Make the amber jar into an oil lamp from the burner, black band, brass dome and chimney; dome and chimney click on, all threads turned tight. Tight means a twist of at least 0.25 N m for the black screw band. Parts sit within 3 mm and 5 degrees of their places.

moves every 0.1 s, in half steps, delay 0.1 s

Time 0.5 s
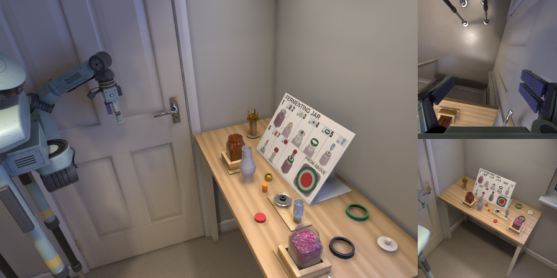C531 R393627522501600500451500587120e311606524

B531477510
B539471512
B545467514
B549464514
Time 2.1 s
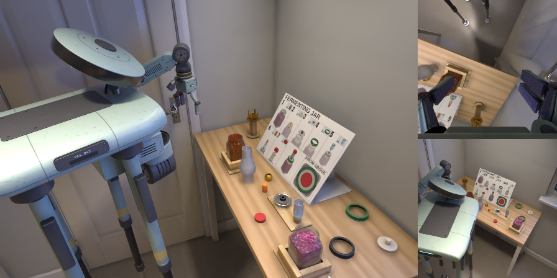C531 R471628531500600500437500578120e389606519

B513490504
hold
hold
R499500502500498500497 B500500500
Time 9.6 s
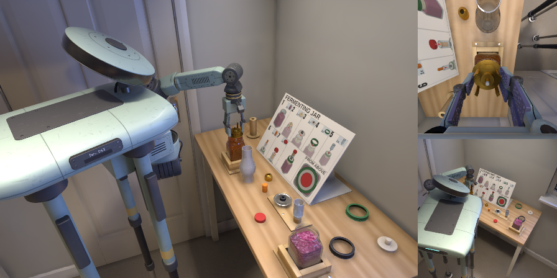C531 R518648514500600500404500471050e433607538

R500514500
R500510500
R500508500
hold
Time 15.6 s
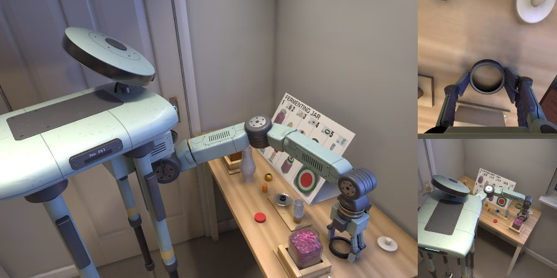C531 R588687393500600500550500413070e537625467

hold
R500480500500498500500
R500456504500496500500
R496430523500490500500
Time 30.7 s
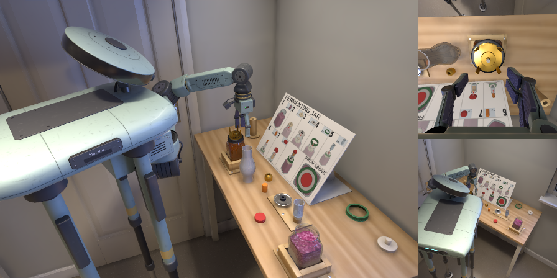C531 R529649516499600500473500596074e446611542

R573524442501480498500
R563530423501478498488e571480482
R545538413501476498500e564488483
R532548413501476498490e565520494
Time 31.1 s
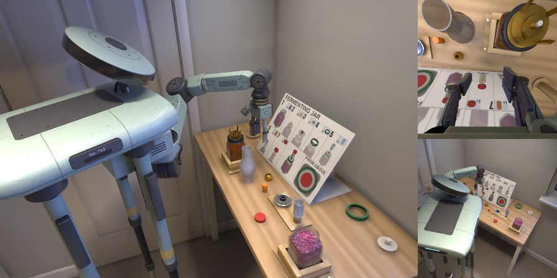C531 R545654506500600500460500591060e463608539

R518558417500476500500e557532500
R509564425498478499500
R501562439498480499500
R498552458499484497500
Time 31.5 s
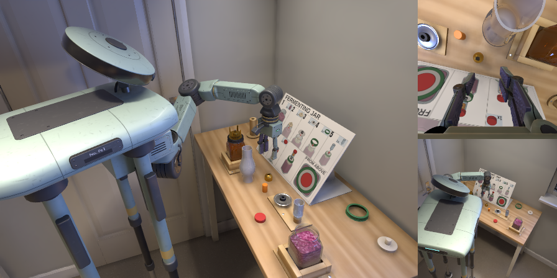C531 R550665489499600500444499583050e475612538

R499542477498488499500
R500532488498492499500
R501518498
R500506500500500500500
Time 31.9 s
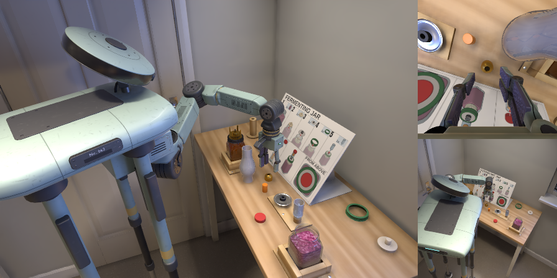C531 R550674483500600500437500578050e478614538

hold
hold
hold
R499516502500500500497
R499534502500500500496
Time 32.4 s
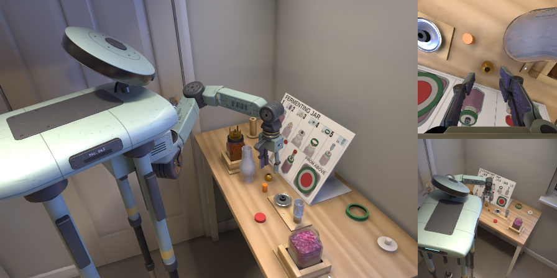C531 R550675483500600500437500577050e478615538

R499542502
R500536500
R500528500
R500518500500500500491
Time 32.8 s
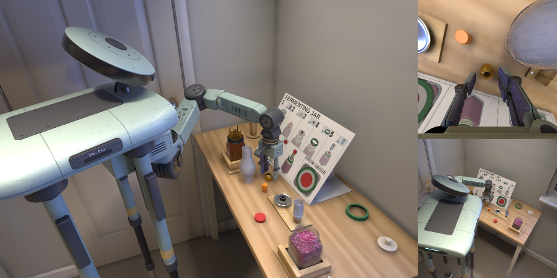C531 R550683483500600500437500577046e479618539

R500510500
R500504500500498500477
hold
R500500500500500500500
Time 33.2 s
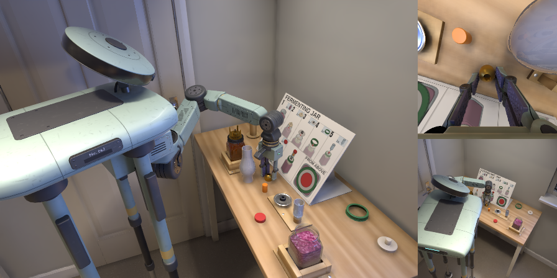C531 R550685483500600500436500577032e479619539

R500500500500502500500
hold
hold
R500478500
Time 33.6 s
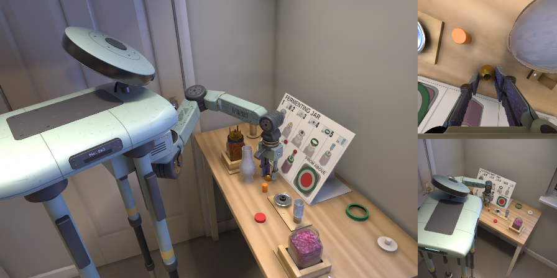C531 R550685483500600500437500577032e479619539

R501454503500498500500
R498428512500492500500
R494410527500486500500
R487402541500480500500e465484506
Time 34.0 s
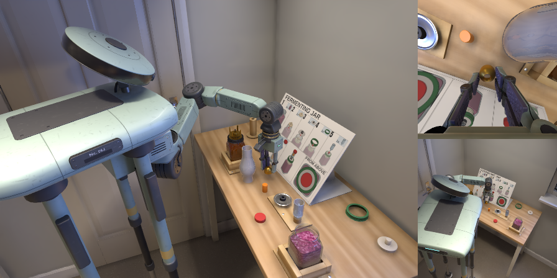C531 R549674484500600500434500575032e477615538

R477402551500476500500e459490507
R463404555500472500500
R453406552502470501500
R445410550501470503500
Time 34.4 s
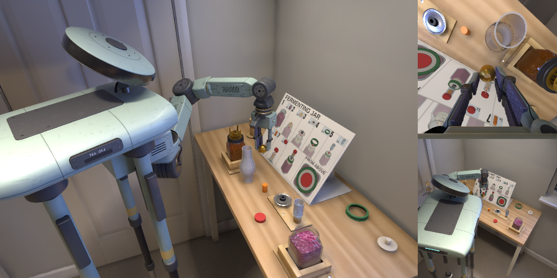C531 R544654495501600500422501562032e468611539

R439414553499468502500
R431428555499468502500
R426446560501468503500
R431470555501472503500
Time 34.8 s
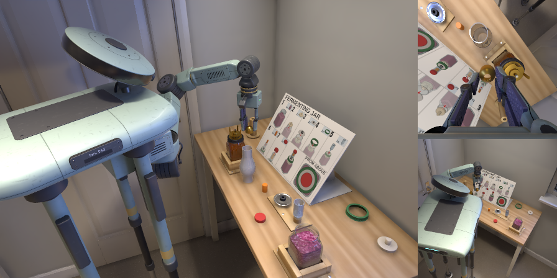C531 R530637506501600500410501543032e453604538

R439494549500474500500
R455512537500478500500
R472516521501484503500e463500496
R488512509501490503500e484496496
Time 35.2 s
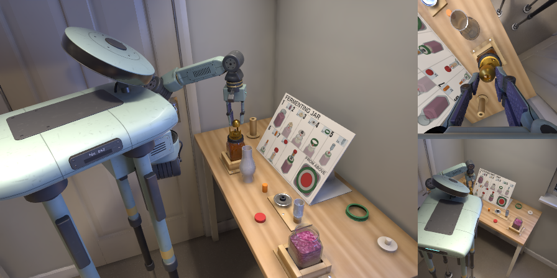C531 R519636515501600500404501527032e438605538

hold
hold
hold
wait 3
R500510500500502500500
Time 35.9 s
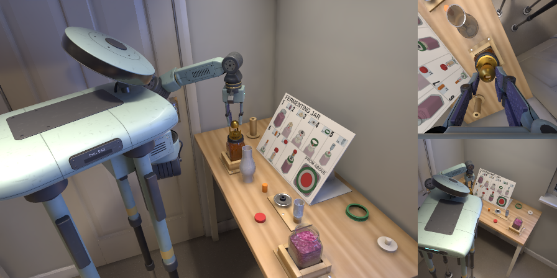C531 R518637516500600500403500524032e436605538

R502520501500504500500
R502524501
R500520500
R500514500
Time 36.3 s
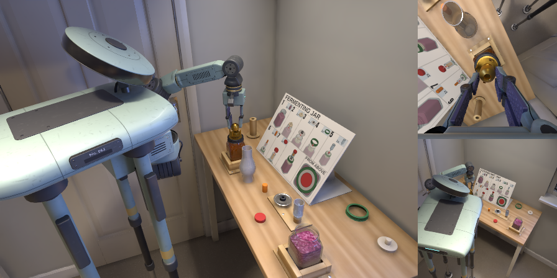C531 R518641516500600500403500525032e436607539

R500510500
hold
hold
R500500500
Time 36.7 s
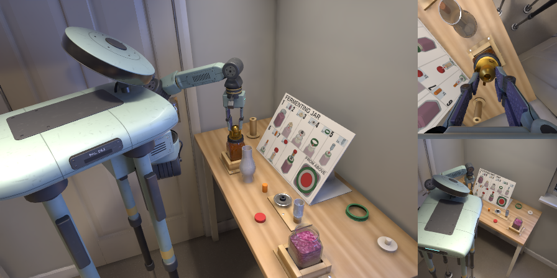C531 R518643516500600500403500525032e435608539

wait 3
R500506500
R500510500
R500512500
R500510500
R500510500
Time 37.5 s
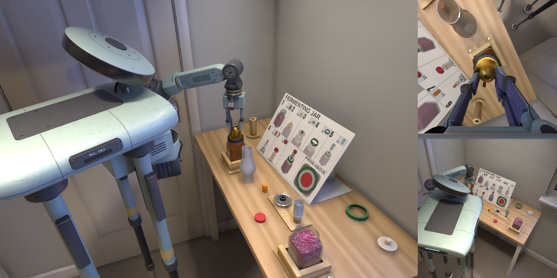C531 R518644516500600500403500525032e435609539

R500510500
R500510500
R500512500
R500514500
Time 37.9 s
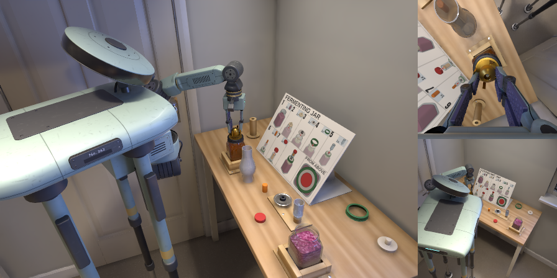C531 R518646516500600500403500525032e435609540

R500516500
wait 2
R500510500
R500504500500502500510
R500502500500502500508
R500498500500500500500
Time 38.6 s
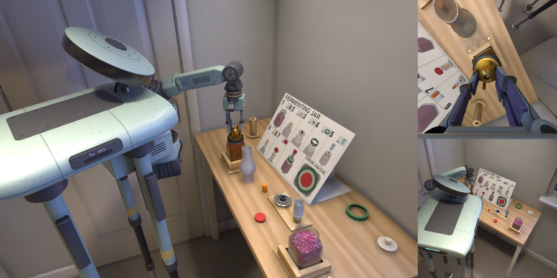C531 R518646516500600500403500526036e435610540

hold
hold
R500490500
R500480500
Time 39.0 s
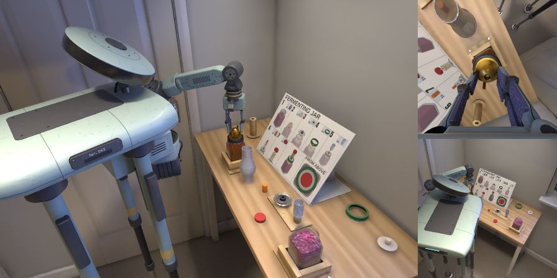C531 R518646516500600500403500526040e435610540

R500474500
R500474500
R500484500
hold
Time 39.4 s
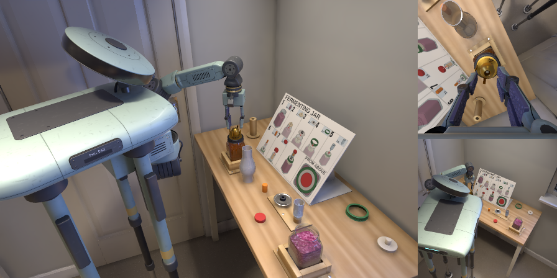C531 R518640516500600500403500526040e435608539

hold
R500500500500500500468
hold
hold
hold
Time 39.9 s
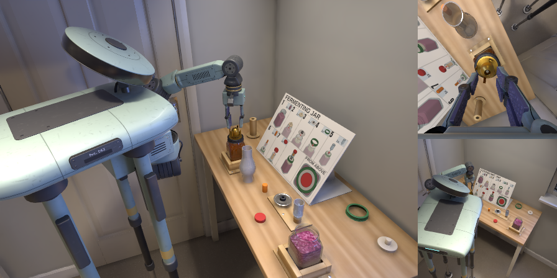C531 R518640516500600500403500526034e436607539

hold
hold
hold
hold
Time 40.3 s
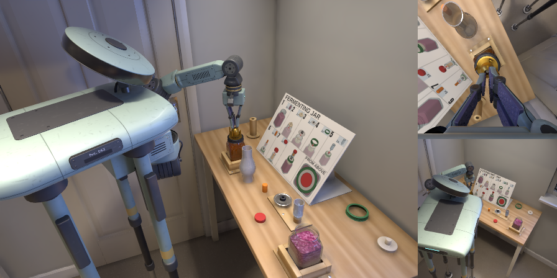C531 R518640516500600500403500526006e436607539

R500502500
R500506500
R500510500
R500512500
R500512500
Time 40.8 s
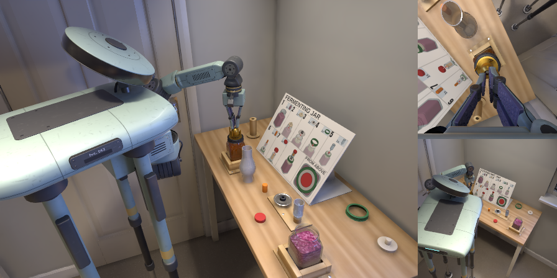C531 R518641516500600500403500526006e436608539

R500516500
R500520500
R500524500
R502528501
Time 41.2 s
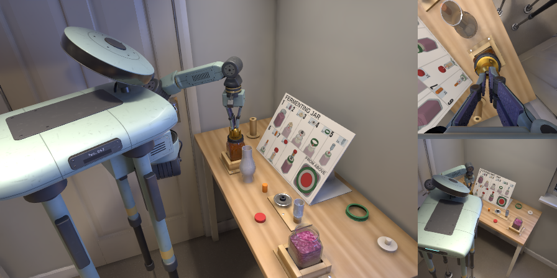C531 R518642516501600500403501526005e435608539

R500528500
hold
hold
R500508500e497494496
R501490498501500503510
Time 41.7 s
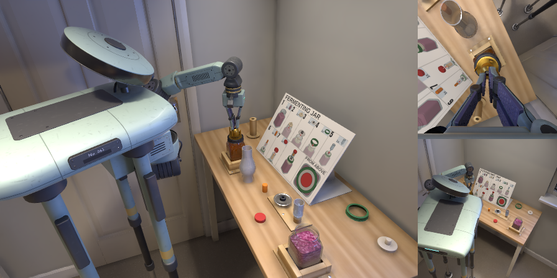C531 R518642516501600500403501526005e435609539

R503472486
R507458467501498498527
R515464440501496498500
R521480416500496500533
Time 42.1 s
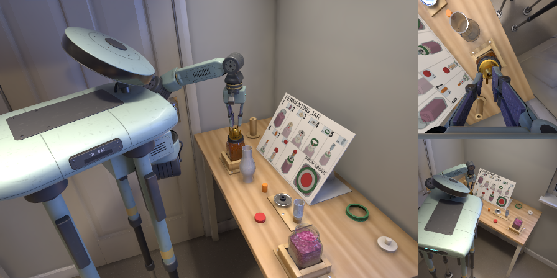C531 R519636511501600500403501525023e437605538

R526502403499496502500e557476492
R527516401500494500527e570496502
R525524413500494500500e577518510
R520526431498496499500e564518508
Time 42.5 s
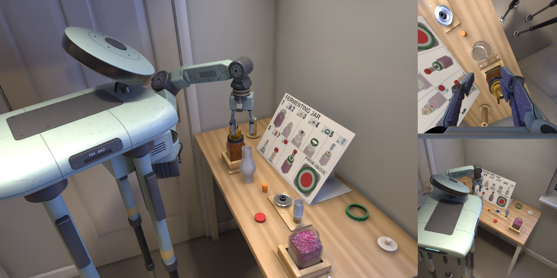C531 R524637491500600501402500521058e448599536

R512526457498496499500e537510504
R505524475
R501516489
hold
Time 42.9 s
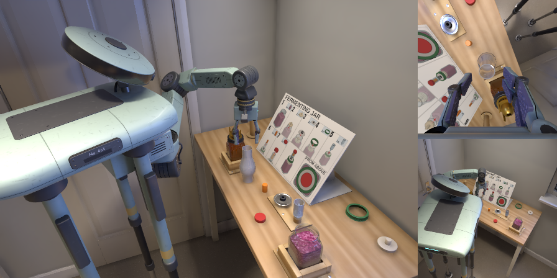C531 R527642483500600500402500519063e457602537

hold
hold
hold
R502520501500498500497
R502540501500498500496
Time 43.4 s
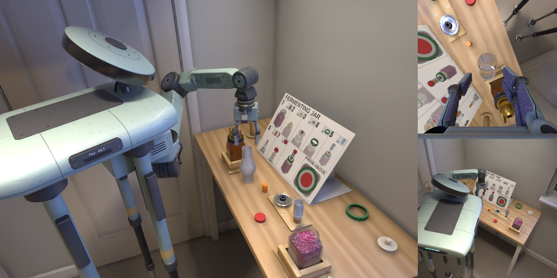C531 R527642483500600500402500519063e457602537

R502552501
R500554500
R500550500
R500540500
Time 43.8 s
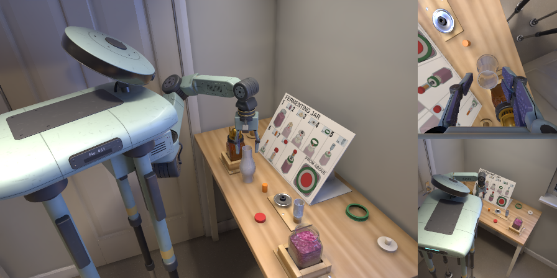C531 R527653483500600500402500518059e458606539

R500530500
R500520500500500500490
R500510500
R500506500500500500470
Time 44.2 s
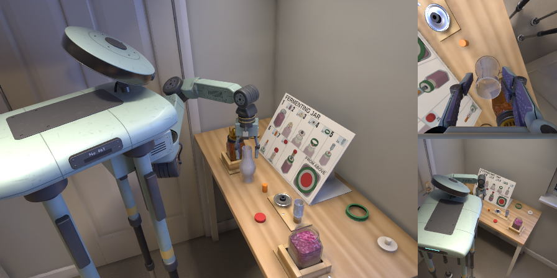C531 R527659483500600500402500518056e458608540

hold
hold
hold
hold
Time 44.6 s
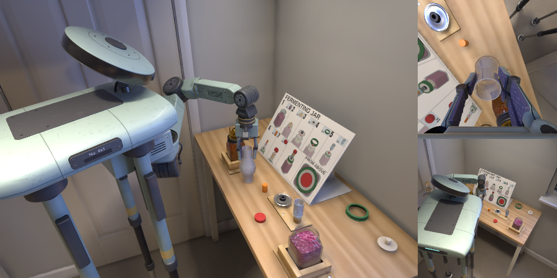C531 R527659483500600500402500518043e458609540

hold
hold
hold
R500482500
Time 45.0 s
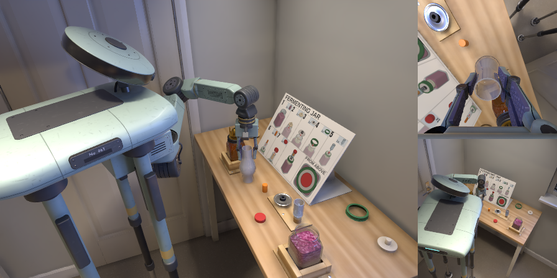C531 R527659483500600500402500518043e458609540

R500460500
R499434502
R498414504
R496404511e492464482
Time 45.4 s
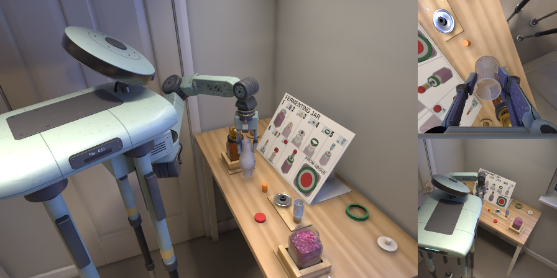C531 R527649483500600500402500518043e458606539

R493398521500502500500e487466482
R487398532e484470484
R484402537e484476487
R484404546e484478487
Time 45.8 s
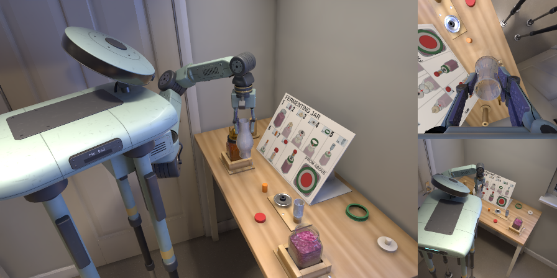C531 R525628488501600500402501519043e455599536

R481414556e482480488
R480432569e463474484
R479452580e446468477
R483476577e449476481
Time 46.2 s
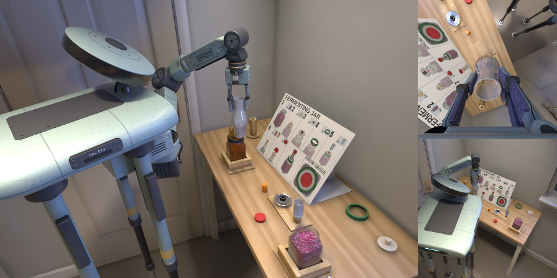C531 R521611501500600499402500519043e450595533

R486492567502502501500e460488489
R491506550e475500500
R494514528
R499510511
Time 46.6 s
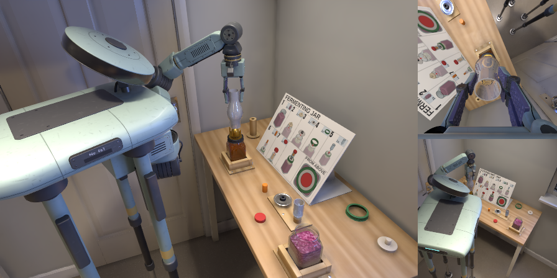C531 R518610513500600500402500520043e441592531

hold
R500500500
hold
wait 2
R500508500
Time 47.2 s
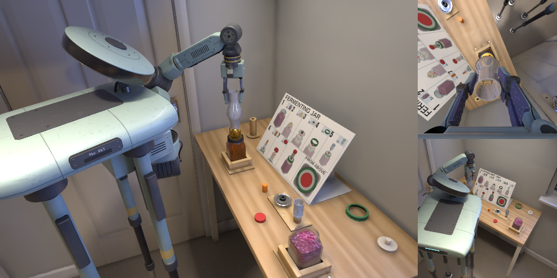C531 R518611514500600500402500520043e441593531

R500516500
R500518500
R500514500
R500508500
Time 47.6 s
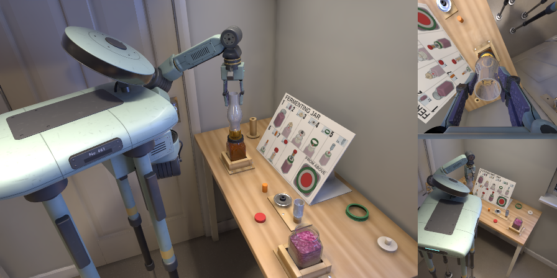C531 R518614514500600500402500520043e440594532

hold
hold
hold
R500506500
R500514500
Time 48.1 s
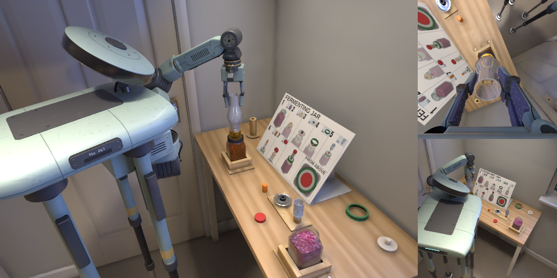C531 R518615514500600500402500520043e440595532

R500516500
R500514500
R500514500
R500512500
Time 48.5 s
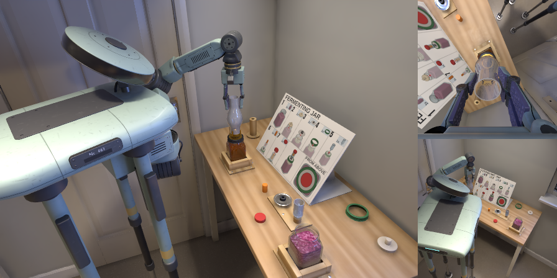C531 R518618514500600500402500520043e439596533

R500510500
R500510500
R500514500
R502518501
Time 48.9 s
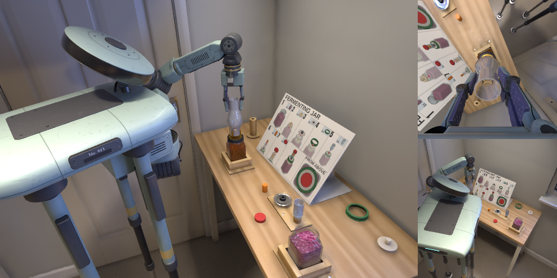C531 R518619514500600500402500520043e439597534

R502522501
R502522501
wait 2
R502518501
R502512501
R502506501
